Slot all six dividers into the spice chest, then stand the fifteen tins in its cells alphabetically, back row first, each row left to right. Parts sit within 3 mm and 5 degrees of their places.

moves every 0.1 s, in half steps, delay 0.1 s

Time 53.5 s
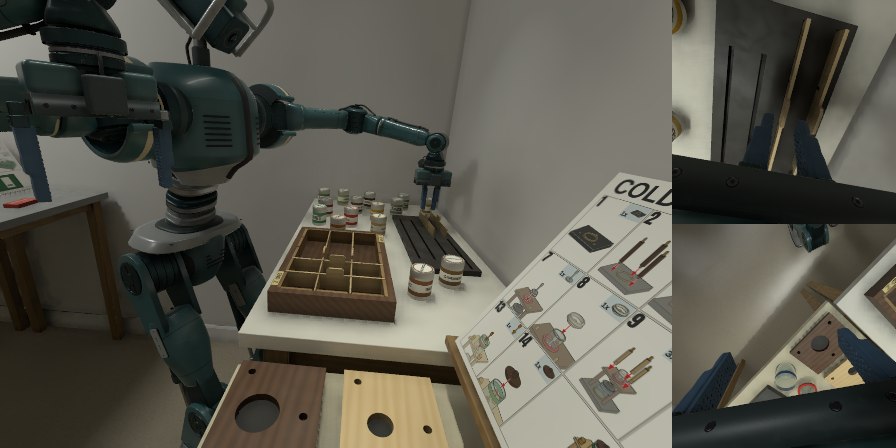C519 R437526338500600500564500577110e371502319 L582571503500600500600500497023e516502538

L500540500
L500544498500500500492
L500538500
L500526500e503502495
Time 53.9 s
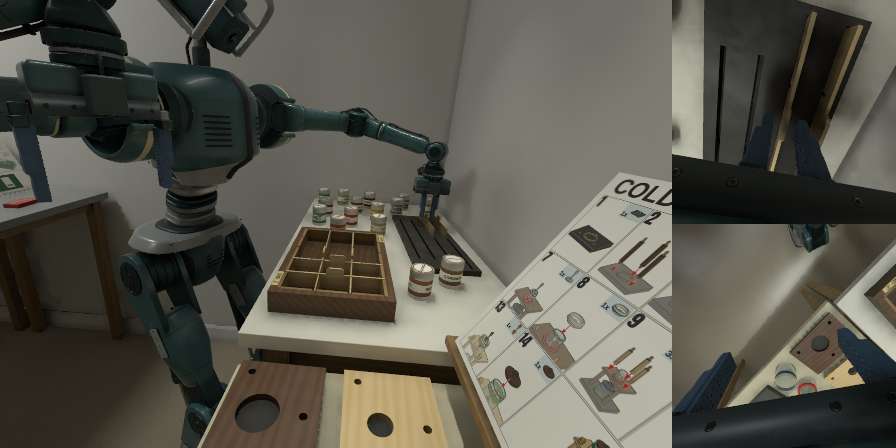C519 R437526338500600500564500577110e371502319 L582579503499600500600501497019e517505536

L500512500
hold
hold
L500502500500500500484
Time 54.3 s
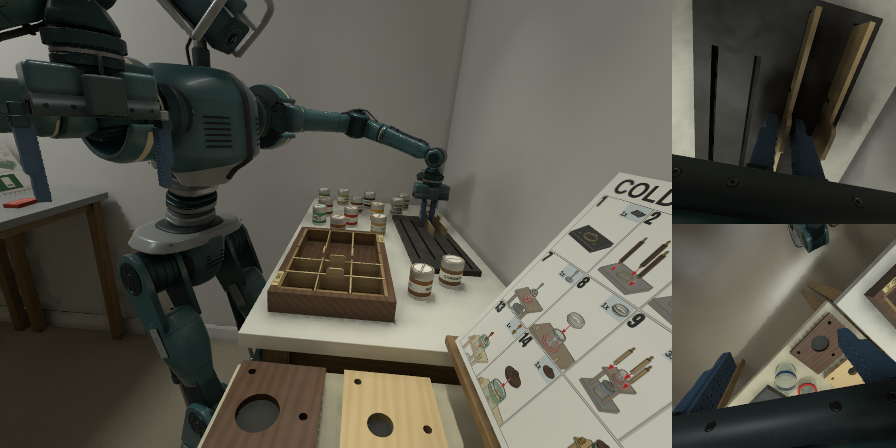C519 R437526338500600500564500577110e371503319 L582583503499600500600501497015e517505535

hold
hold
hold
hold
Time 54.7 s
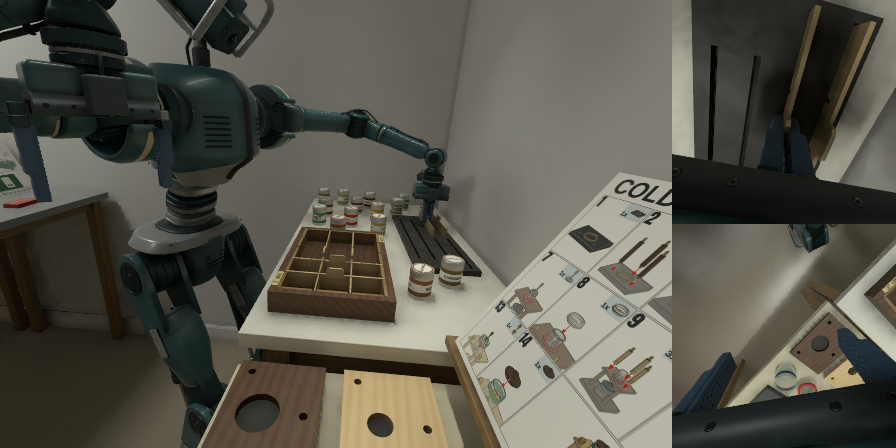C519 R437526338500600500564500577110e371503319 L582583503499600500600501497004e517506535

hold
L500482500
L500460500
L498434498
L493416493500498500500
